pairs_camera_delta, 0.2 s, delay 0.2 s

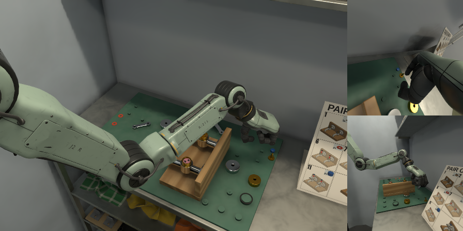R 286 89 1009, 2 75 67, 100 -8 5, 11, tips 22 35 129, 23 78 131, 8 52 89, -13 49 79. Base. Camera 841, -3 -75 -66

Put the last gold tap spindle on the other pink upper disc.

position x=+45 y=+27 z=+14 rotation rx=+0.2 ry=+9.9 rz=+8.1 grip=-1 thumb thumb_x=+0 thumb_y=-1 thumb_z=+0 index index_x=+0 index_y=+0 index_z=+0 middle middle_x=+0 middle_y=+0 middle_z=+0 ring ring_x=+0 ring_y=+0 ring_z=+0 | base forward=+0 left=+0 turn_left=+0.0
